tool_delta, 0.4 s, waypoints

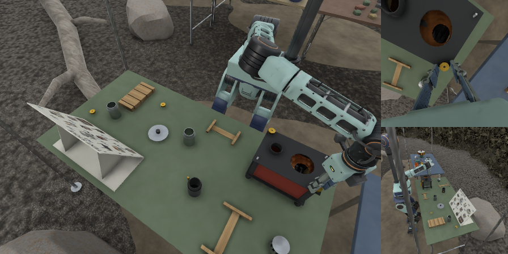R 433 677 263, 0 100 1, 98 0 20, 37. Base. Camera 866, 0 80 60, 100 0 0

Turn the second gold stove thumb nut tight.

R500500500500500500477 B500500500
